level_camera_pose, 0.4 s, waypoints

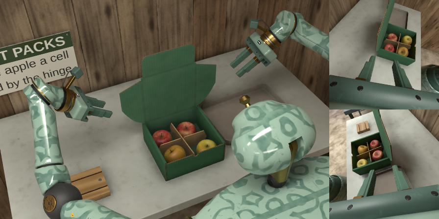R 203 840 1073, -74 64 -20, -27 0 96, 39. L -213 839 897, 67 64 38, 50 0 -87, 40. Base. Camera 1070, -3 69 73, 100 4 0
R551710518426564480473500596039 L447710474567564538550500413040 B500500500

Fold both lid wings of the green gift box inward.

R546716523459590485464499593039 L449714481542589519542500409040
